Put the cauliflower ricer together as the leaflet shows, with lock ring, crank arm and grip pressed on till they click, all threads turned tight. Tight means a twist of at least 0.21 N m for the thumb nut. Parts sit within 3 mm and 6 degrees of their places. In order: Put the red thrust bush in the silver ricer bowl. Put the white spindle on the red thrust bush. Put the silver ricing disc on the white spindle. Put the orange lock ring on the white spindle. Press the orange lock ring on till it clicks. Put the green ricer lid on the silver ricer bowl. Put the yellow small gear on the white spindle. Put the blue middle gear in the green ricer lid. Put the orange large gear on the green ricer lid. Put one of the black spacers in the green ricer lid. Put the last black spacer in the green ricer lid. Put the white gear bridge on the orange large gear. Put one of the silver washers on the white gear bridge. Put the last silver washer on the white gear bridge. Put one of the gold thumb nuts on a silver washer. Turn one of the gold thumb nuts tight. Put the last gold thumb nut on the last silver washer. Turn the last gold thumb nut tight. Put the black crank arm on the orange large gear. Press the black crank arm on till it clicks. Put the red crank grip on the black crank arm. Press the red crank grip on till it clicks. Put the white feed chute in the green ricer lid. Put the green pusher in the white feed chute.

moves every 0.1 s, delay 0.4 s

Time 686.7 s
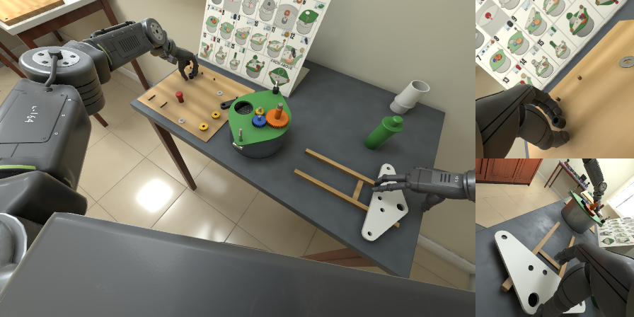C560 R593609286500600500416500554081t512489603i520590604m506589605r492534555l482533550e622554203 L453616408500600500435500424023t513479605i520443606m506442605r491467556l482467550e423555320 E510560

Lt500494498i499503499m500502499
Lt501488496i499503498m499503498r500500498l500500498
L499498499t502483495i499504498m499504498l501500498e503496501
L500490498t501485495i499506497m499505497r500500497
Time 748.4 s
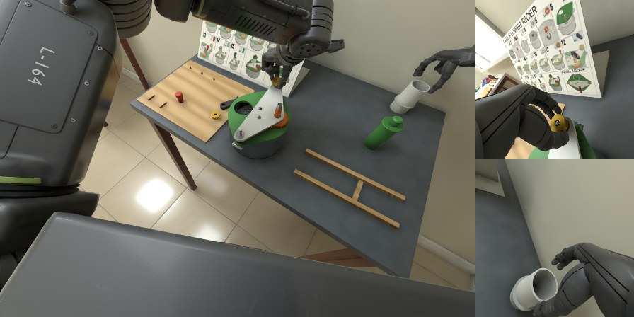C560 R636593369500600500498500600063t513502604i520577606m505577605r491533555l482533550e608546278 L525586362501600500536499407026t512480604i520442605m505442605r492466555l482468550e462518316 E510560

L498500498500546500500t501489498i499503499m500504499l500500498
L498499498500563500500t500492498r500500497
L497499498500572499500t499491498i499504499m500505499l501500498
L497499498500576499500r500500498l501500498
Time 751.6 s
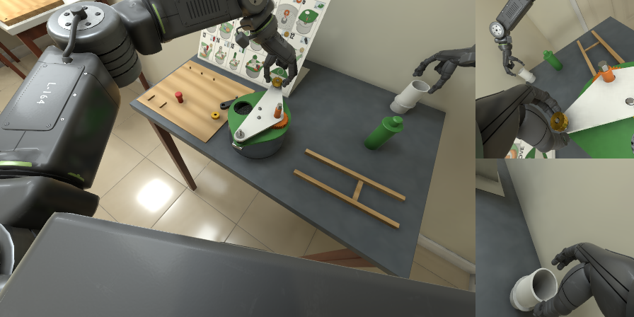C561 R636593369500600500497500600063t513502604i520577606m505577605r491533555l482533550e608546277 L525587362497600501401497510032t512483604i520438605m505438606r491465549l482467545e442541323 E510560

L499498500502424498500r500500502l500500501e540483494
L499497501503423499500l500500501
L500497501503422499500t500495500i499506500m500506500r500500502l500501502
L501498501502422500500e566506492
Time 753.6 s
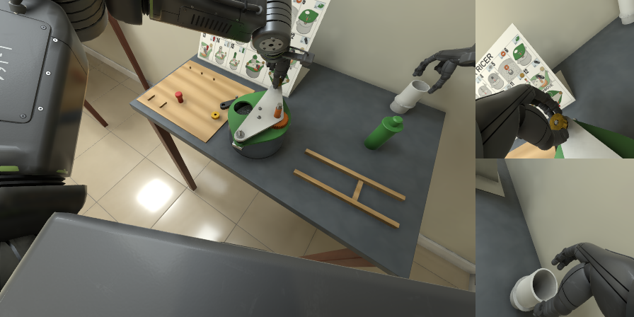C561 R636593369500600500497500600063t513502604i520577606m505577605r491533555l482533550e608546278 L525587361499600498457498410022t514478604i520444605m506443605r492466550l482467545e444521319 E510560

L497499500499572497500r500499499l500499499
L498499499499553496500
hold
hold
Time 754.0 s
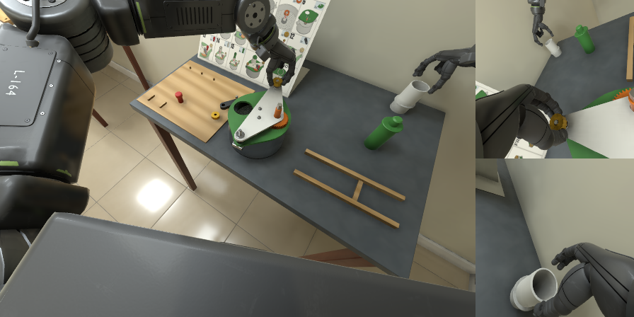C561 R636593369500600500498500600063t513502604i520577606m505577605r491533555l482533550e608546278 L525587361497600500403497477021t513477604i521444605m506442606r492465548l482466544e438536322 E510560

hold
hold
L498499499499501500500
hold
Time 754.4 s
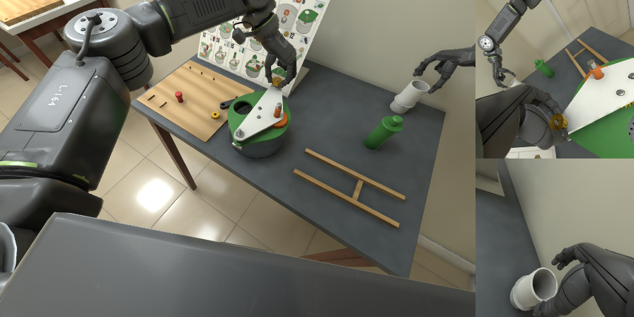C560 R636593369500600500498500600063t513502604i520577606m505577605r491533555l482533550e608546278 L525586362499600501408499539021t513477604i521444605m506443606r492464547l482465543e449544324 E510560

hold
hold
L498498499t499493498i499504499m499506498
Lt500498500i500501500m500502500
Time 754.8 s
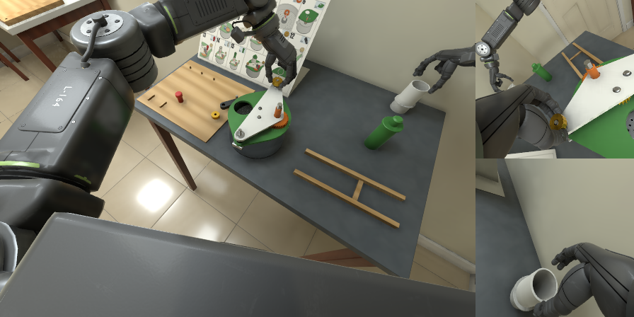C560 R636593369500600500498500600063t513502604i520577606m505577605r491533555l482533550e608546278 L525586361500600500409500542021t513477604i521444605m506443606r492464547l482465543e450545324 E510560

Lt500501500i500499500m500499500
Lt500501500i500499500m501499500
Lt500502500i500498500m500498500
L499499499500496500500t500503500i500498500m500498500
L499499499500476500500t500504500i500496500m500496500e477491499
L499500499501454501500i500497500m500497499r500500501l500500501
L498500498500437500500i499498500m500499499l500500502
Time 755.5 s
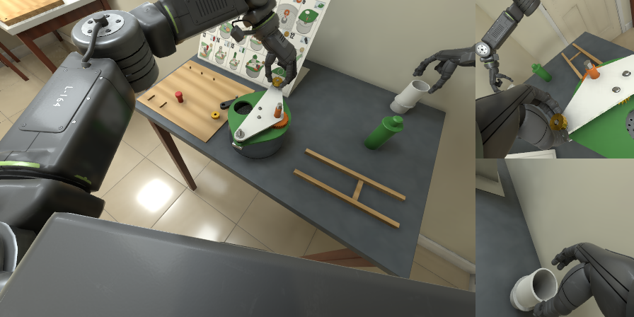C561 R636593369500600500498500600063t513502604i520577606m505577605r491533555l482533550e608546278 L525586361500600500409500543025t513479604i521442605m506441606r492464547l482465543e450545323 E510560

L498499497500430499500r500501505l500501502e469454491
L500499496500429497500t500501500r500501504l501502505
L500499496501429497500r500501502l500501503
L500499496501429497500r500500502l500500503
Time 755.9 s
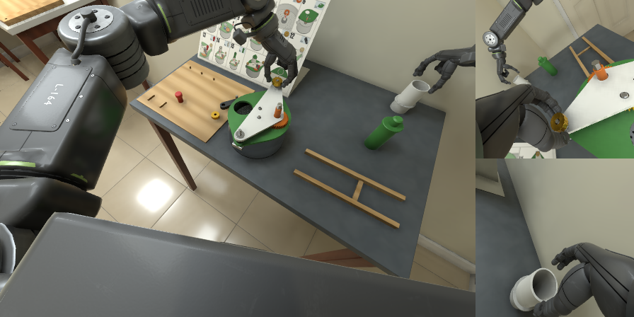C561 R636593369500600500498500600063t513502604i520577606m505577605r491533555l482533550e608546277 L525586362498600500403498523032t513482604i521439605m506437606r492464548l482465543e445542323 E510560

L500498498501426498500l500500501e538465489
L500498500501424498500l500500501e541492497
L500498502502422499500t500499500i500501500m499501500r500501503l501501502
L500498501502422499500t500495500i500505500m499505500e561504495
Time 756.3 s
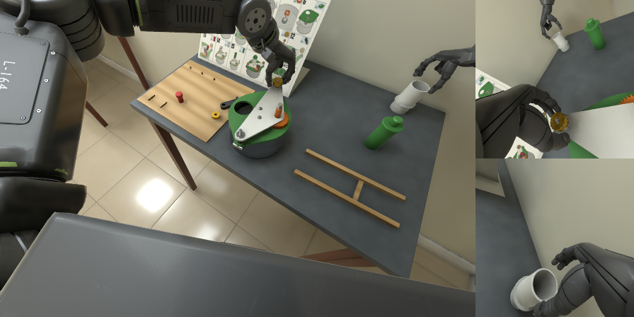C560 R636593369500600500498500600063t513502604i520577606m505577605r491533555l482533550e609546278 L525587362497600500410497457033t513483604i520438605m506437605r492465552l482467547e439526320 E510560

L500498500502422500500e569503489
L500498498502438501500t500496500i500505500m500505500e560502487
Lt500499500i500501500m500501500
L499498497501482501500t501495499i500502499m500501499r500500499l500499499
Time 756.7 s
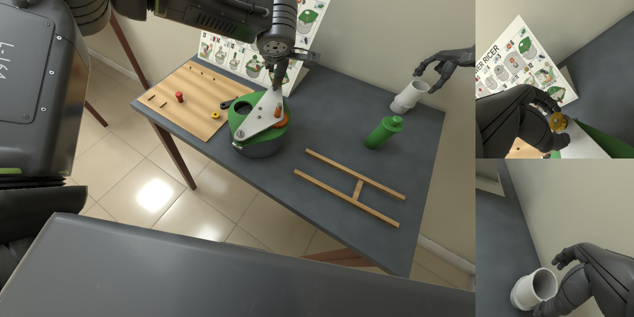C560 R636593369500600500498500600063t513502604i520577606m505577605r491533555l482533550e608546278 L525587361499600498478498403033t513483604i520438605m506437605r492466554l482467549e450518318 E510560

Lt501491498i499503499m500504498r500500498l500500498
L498499498500514500500t501489497i499505499m500505498r500500497
L498499498500539500500l501500498
L498500498499560500500t501489498i499506499m500505499r500500498l501500498e446500512
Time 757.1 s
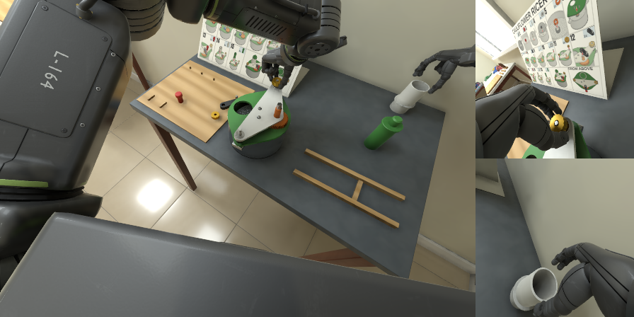C560 R636594369500600500498500600063t513502604i520577606m505577605r491533555l482533550e608546278 L525587362500600500546500411025t512480605i520443605m505442606r492467556l482468550e467518315 E510560

L497499498499571500500r500500498e435511515
L497499498500575500500t500489498r500500498l500500498
L497499498500577499500t499490497r500500498l500500498
L497499498501577499500
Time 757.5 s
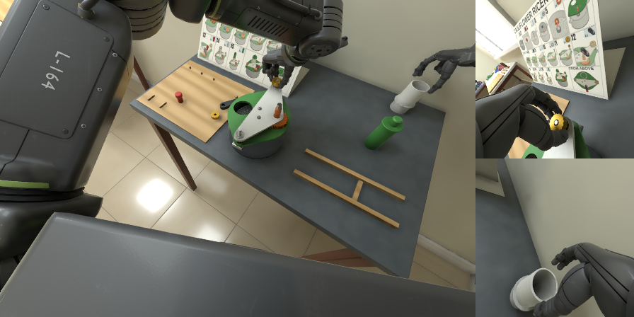C560 R636593369500600500498500600063t513502604i520577606m505577605r491533555l482533550e608546278 L525587362500600500538500407022t513478604i520444605m505443605r492467553l482468548e465517315 E510560

L497499499501576498500t498491497i499507498r500500498l500499498
L497499500501574498500
L497499500500574497500
L497499500500575497500m500507498r499499499l500499499
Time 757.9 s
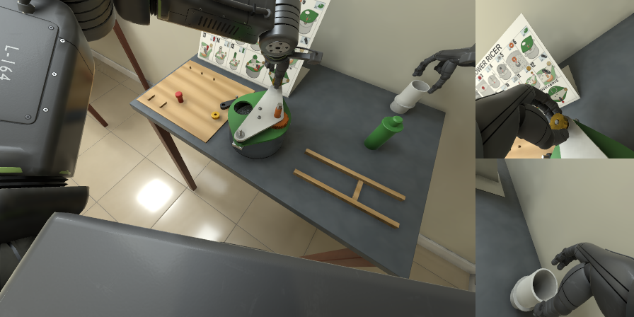C561 R636593369500600500497500600063t513502604i520577606m505577605r491533555l482533550e608546278 L525587361498600498461498408021t514477604i520443606m505443605r492467551l483467546e446521319 E510560

L497500500499576497500e541539507
L497499499499565496500
L498499498498544496500
Lm500506498r500499499l500499499
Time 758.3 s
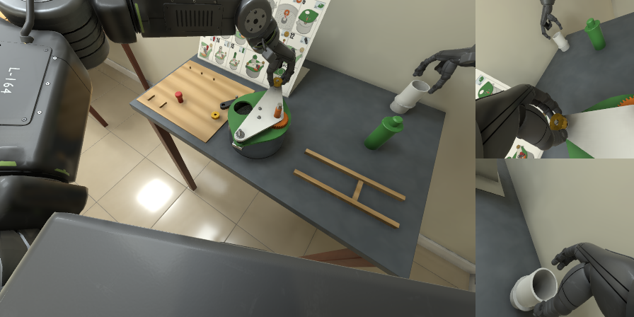C561 R636593369500600500498500600063t513502604i520577606m505577605r491533555l482533550e608546278 L525587361497600500406497465022t512477604i520443605m505442605r492467549l482466544e437534322 E510560

hold
hold
hold
hold
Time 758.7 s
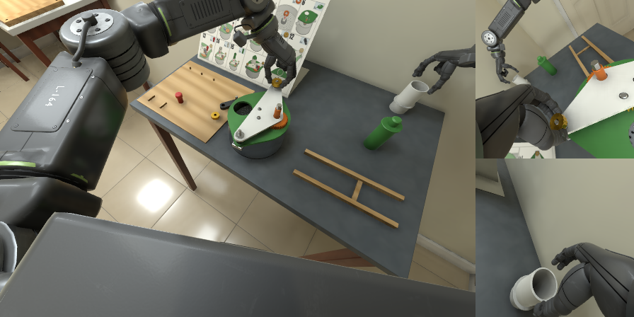C560 R636594369500600500498500600063t513502604i520577606m505577605r491533555l482533550e608546278 L524587362499600501406499535022t513477604i520443605m505443605r491466548l482466543e447545324 E510560

Lt500491498r500499499
Lt500495499i500503499m500503499r500499500
L498498499t500499500i500499500m500501500r500501500
Lt500501500m500499500r500501500
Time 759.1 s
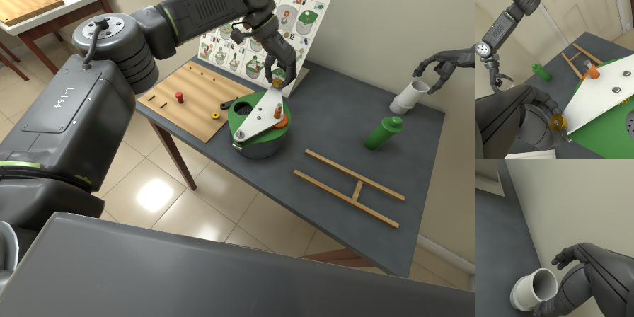C561 R636594369500600500498500600063t513502604i520577606m505577605r491533555l482533550e608546277 L525587361500600500409500542022t512477604i520443605m505443605r491465547l482465543e450546323 E510560

L498498499501500500500t500502500i500499500m500498500
Lt500502500i500498500m500498500
Lt500503500i500497500m500498500
L499500499500487500500m500498500
L499500499500465501500t500502500r500500501l500500501e471487499
L499500499500444500500t500502500r500500503l501502502
L498500497500433499500t501502500r500499505l501502504
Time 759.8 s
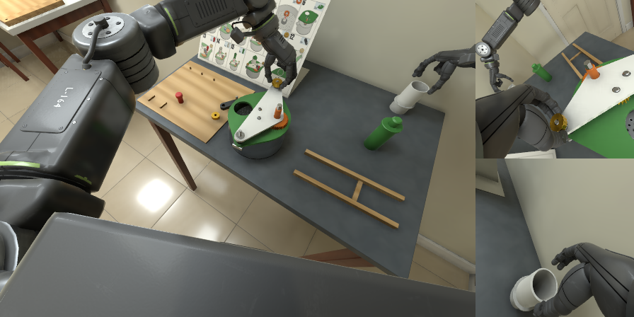C561 R636594369500600500498500600063t513502604i520577606m505577605r491533555l482533550e608546278 L525587361500600500409500542026t512479604i520441605m505440605r492465547l482465542e450545323 E510560

L499499496500429498500r500501505l500501503
L500499496500430497500r500500503l500501502e499441487
L501499496500429497500r500500502l500500501
L500499497500428498500r500500502l500500501
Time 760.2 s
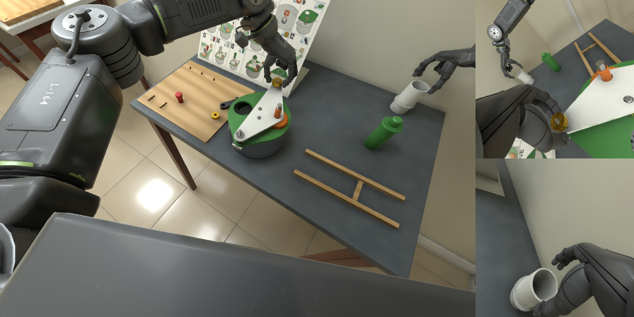C561 R636594369500600500497500600063t513502604i520577606m505577605r491533555l482533550e608546277 L525587362498600501401498514031t512482604i520438605m505438606r492466548l482465543e443541323 E510560

L500498499501425498500l500500501e539477493
L500497501502423499500r500500502l500500501e545497498
L500497502503422499500t500497501i500504500m500505500l501500503e556502496
L500498501503422500500t500496501i500505500r500500501e566502491
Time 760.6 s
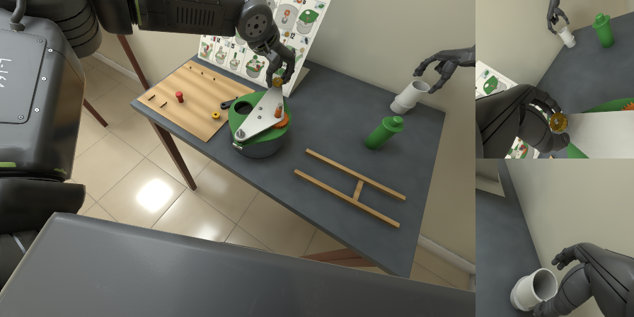C560 R636593369500600500497500600063t513502604i520577606m505577605r491533555l482533550e609546278 L525587361498600499419498441032t513483604i520438605m505438606r492466553l482467547e439525320 E510560

L500498499502429501500t500496500i500505500m500506500e567502487
L500498497501450501500i500505500m500504500
Lt501495499i500501500m500502499
L499499497500488500500t501491498i499503499m500503498r500500498l500500498
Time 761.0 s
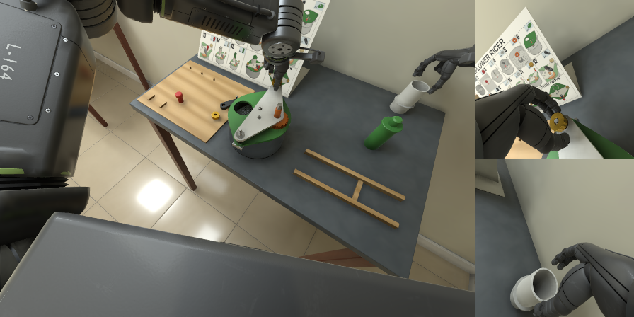C560 R636593369500600500498500600063t513502604i520577606m505577605r491533555l482533550e608546278 L525587361500600498488498401031t513483604i520439605m505439606r492466555l482467548e452519318 E510560

L498500498500503500500t501488497i499504498m500506497
L498499498500526500500i499505498r500500497l500500498
L498499498500549500500i499506499m500507498l500500498
L498499498500566500500i499506499r500500498
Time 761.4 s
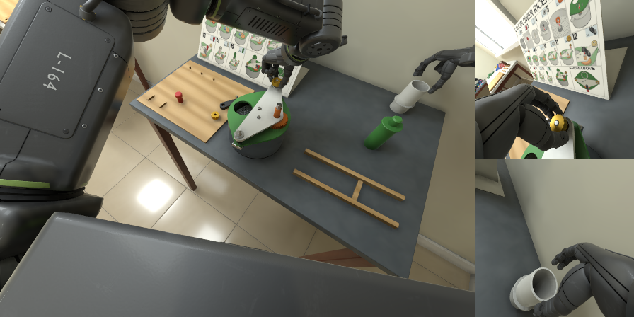C560 R636594369500600500498500600063t513502604i520577606m505577605r491533555l482533550e608546278 L525587362500600500548500412024t512480604i520444606m505443606r492466555l483467550e468519315 E510560

L497499498500573500500r500500498l500500498
L497499498500576499500r500500498
L497499498500576499500
L497499498501575499500t498490498r500500498l500499498
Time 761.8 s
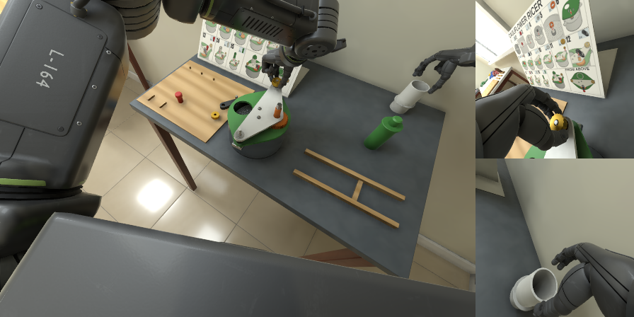C560 R636593369500600500498500600063t513502604i520577606m505577605r491533555l482533550e608546278 L525587362500600500530500404021t513478604i520444605m505444605r492466553l482467548e463518315 E510560

L497499499501573498500
L497499499501572498500
L497499500500572497500i499507498m500508497r500499498l500499498
L497499500499574497500e526546508
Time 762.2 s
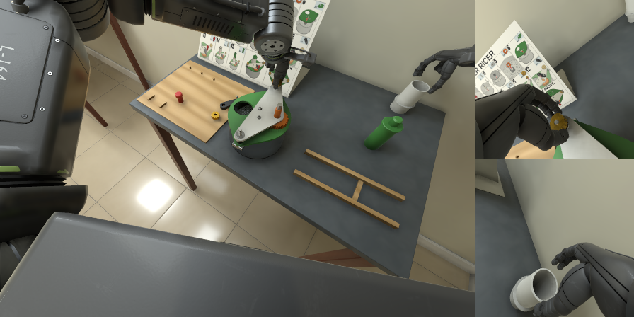C561 R636593369500600500497500600063t513502604i520577606m505577605r491533555l482533550e608546278 L525587361499600498451498413021t514477604i520443605m505443605r492466551l482467546e444521319 E510560

L497500500499574497500
L498499499499557496500
L498499498i499508498r499499499
hold
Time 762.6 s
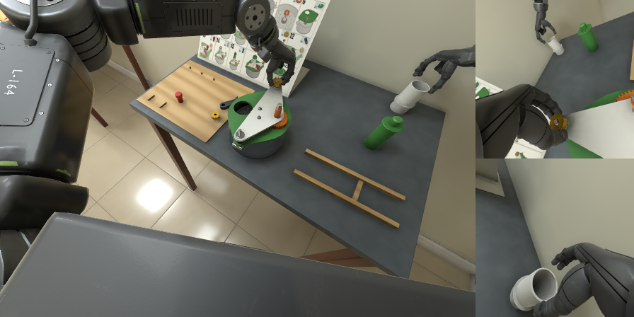C561 R636593369500600500498500600063t513502604i520577606m505577605r491533555l482533550e608546277 L525587361497600500404497473021t513477604i520443605m505443605r492466549l482465544e437536322 E510560

L498499498499506499500
hold
hold
hold
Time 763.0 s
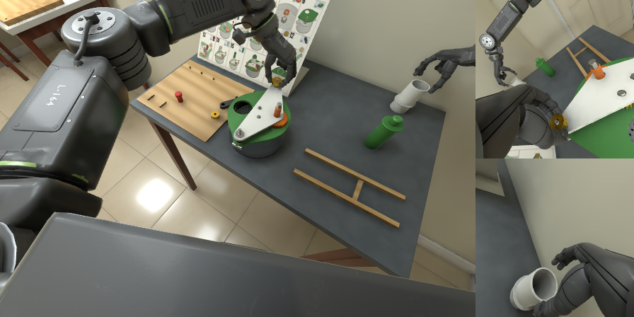C560 R636593369500600500498500600063t513502604i520577606m505577605r491533555l482533550e608546278 L524586362500600501407499537021t513477604i520443605m505443605r492465547l482465543e448544324 E510560

Lt498493498i500506499m500506498
L498498499t499497499i500502499m500502499
Lt501500500i500499500m500499500
Lt501501500i499498500m500499500
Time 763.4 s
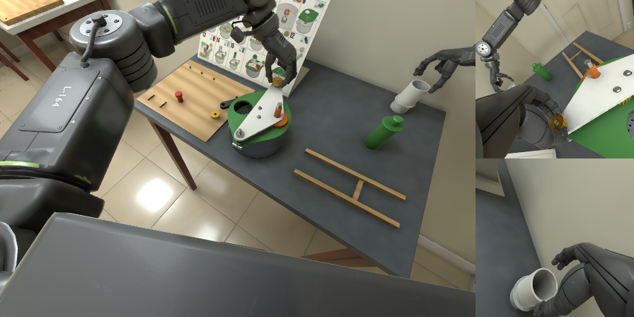C561 R636593369500600500497500600063t513502604i520577606m505577605r491533555l482533550e608546278 L525586361500600500409500542021t513477604i520443605m505443605r491464547l482465543e450545323 E510560

Lt500502500i499498500m500499500
L498499498500496500500t500503500i500498500m500498500
L499500498500476501500t500504500i500497500m500496500e478491499
L499500499500454501500
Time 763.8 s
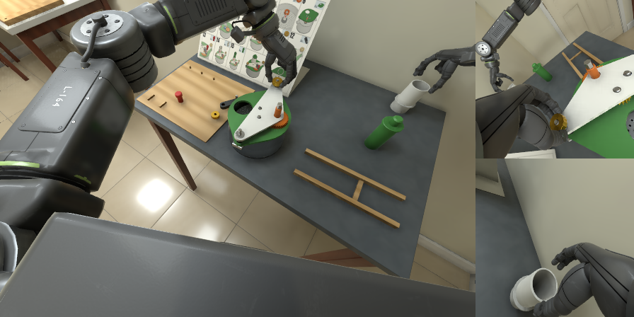C561 R636593369500600500498500600063t513502604i520577606m505577605r491533555l482533550e608546278 L525586361500600500409500542023t513478604i520442605m505442605r491464547l482465543e450545323 E510560

L498500499500438500500m500499500r500502502l500501501e459467495
L499499497501431499500t500502500r500501505l500502505
L500499496501429498500t500501500r500501504l500501503
L500499496501430497500r500500503l501502503
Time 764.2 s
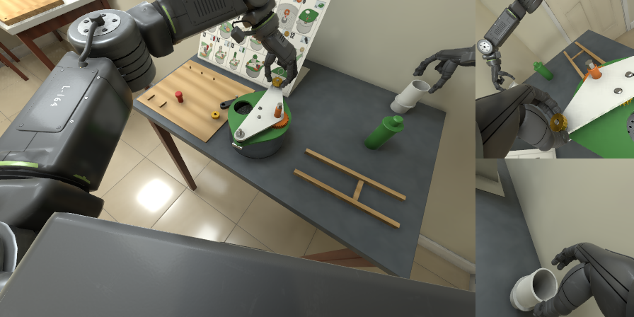C561 R636593369500600500498500600063t513502604i520577606m505577605r491533555l482533550e608546277 L525586361500600500406500535029t513481604i520440605m505439606r491464547l482465543e448544323 E510560

L500499497500429497500r500500502l501501504
L500498498501427497500e536466489
L500498500502424498500r500500502e542488495
L500497501503422499500t500499500i500502500m500502500r500500503
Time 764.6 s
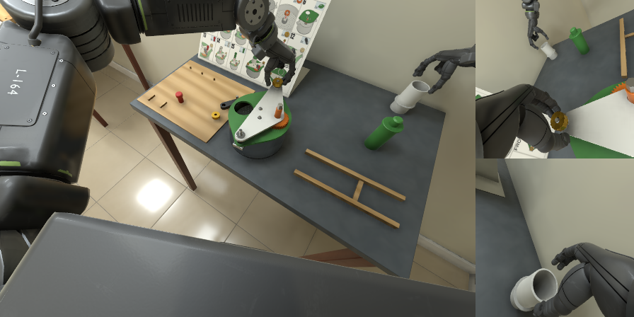C561 R636593369500600500497500600063t513502604i520577606m505577605r491533555l482533550e609546278 L525587362497600500406497466033t513483604i520438605m505438606r491466551l481467546e438531321 E510560

L500498501502422499500t500495500i500506500m500506500e561502494
L500498500502423500500
L500498498502439500500t500496500i500506500m500506500e558505489
L500498497501462501500t501498499i500501499m500501499
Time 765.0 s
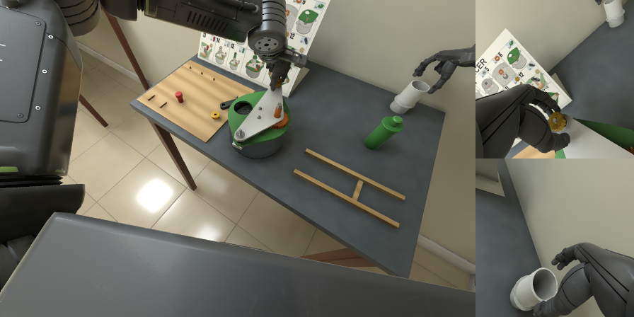C560 R636593369500600500498500600063t513502604i520577606m505577605r491533555l482533550e608546278 L525587361499600498458498409033t513483604i520438606m505438606r491466553l482468550e447518318 E510560

Lt501494499i500502499m500502499r500500499l500499499
L499499497t501489497i499504498m500505497r500500497l501500498
L498499498500514500500
L498499498500538500500t501492498m500506498l501500498
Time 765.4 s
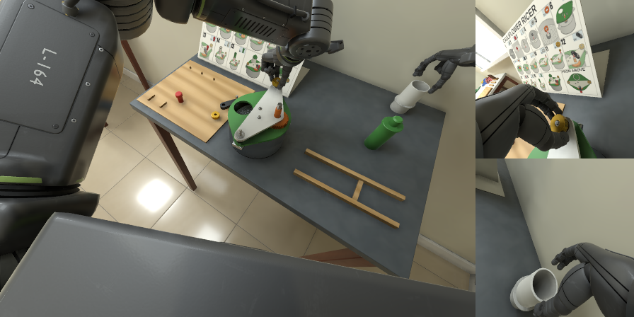C560 R636593369500600500498500600063t513502604i520577606m505577605r491533555l482533550e608546278 L525587362500600499529499404025t512481605i520443606m505443606r491466555l482468550e465518315 E510560

L498499498500559500500t500494499i500504500m500505499r500500498l501500498e446500512
L498499498500570499500t500493499r500500498
L498499498500575499500t499492498i500505499m500505498r500500498l500500498
L498499497500577499500t499490498r500500498l500500498e442518509
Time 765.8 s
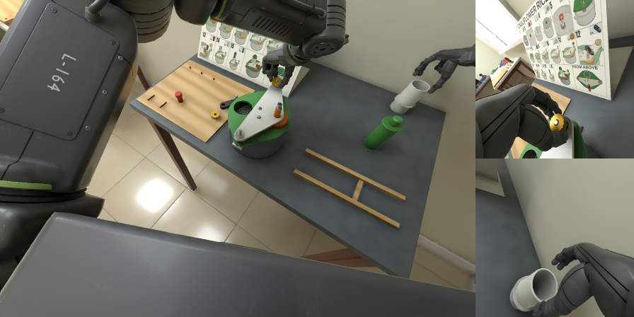C561 R636593369500600500497500600063t513502604i520577606m505577605r491533555l482533550e608546277 L525587361500600500550500413022t512479604i520444605m505443605r491466554l482467549e468518314 E510560

L497499498500576499500i499506499m500506498r500500498
L497499498501574499500r500500498l500499498
L497499499501572498500t499492498i499507498m500508497r500499498
L497499500501572498500
